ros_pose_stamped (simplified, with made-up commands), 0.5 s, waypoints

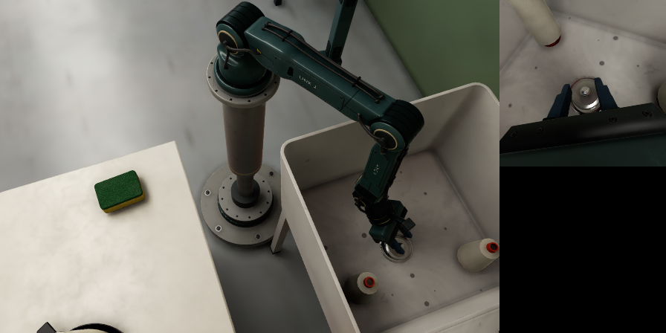R 396 370 60, 46 52 -72, 75 -66 0, 42. Camera 624 -94 1196, -41 7 -91, 17 99 0
pose: {position: {x: 0.3962, y: 0.3698, z: 0.0597}, orientation: {x: -0.844, y: -0.385, z: -0.340, w: 0.154}}
gripper: {position: 0.0419}

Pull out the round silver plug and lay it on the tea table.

pose: {position: {x: 0.3971, y: 0.3716, z: 0.0251}, orientation: {x: -0.844, y: -0.385, z: -0.340, w: 0.154}}
